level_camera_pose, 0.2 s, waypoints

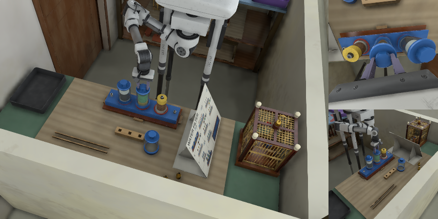R -35 1215 1061, -1 100 0, -99 -1 14, 41. Base. Camera 1446, 5 80 60, 100 -7 0
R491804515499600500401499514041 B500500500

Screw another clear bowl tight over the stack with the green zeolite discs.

R492804515500600500419500559036
